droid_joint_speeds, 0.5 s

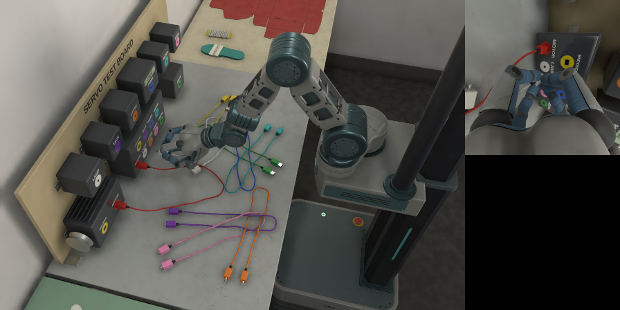R joints -67 63 31 131 4 -40 49, 631 168 902, 84 0 -54, 39 -70 60, 6, tips 0 -16 156, 8 0 153, 0 9 153, -22 0 158. Torso joints 590. Base. Camera 223 992 1932, 15 -63 -76, -97 -24 1

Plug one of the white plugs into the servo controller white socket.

[0.06, -0.08, 0.23, -0.26, 0.00, 0.03, 0.01, 1.00, 0.000, 0.000, 0.000, 0.000, 0.000, 0.000, 0.000, 0.000, 0.000, 0.000, 0.000, 0.000, -0.001, 0.000, 0.000, 0.000]
